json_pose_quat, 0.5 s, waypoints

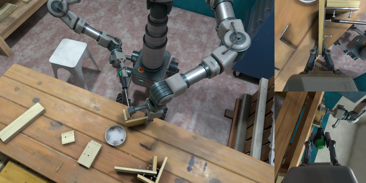R 464 -40 794, 83 56 -2, -22 36 91, 30. L 627 136 778, 9 -15 -98, -84 -55 0, 8. Base. Camera 962 191 1574, -49 -16 -86, -33 94 2
{"right": {"position": [0.464, -0.040, 0.794], "rotation": [0.454, 0.193, 0.687, 0.534], "gripper": 0.030}, "left": {"position": [0.627, 0.136, 0.778], "rotation": [0.042, 0.876, -0.474, 0.077], "gripper": 0.008}, "base": [0.000, 0.000, 0.000]}

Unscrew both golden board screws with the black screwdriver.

{"right": {"position": [0.462, -0.041, 0.798], "rotation": [0.301, 0.356, 0.612, 0.639], "gripper": 0.000}, "left": {"position": [0.625, 0.134, 0.777], "rotation": [0.044, 0.870, -0.485, 0.075], "gripper": 0.000}, "base": [0.000, -0.001, 0.000]}
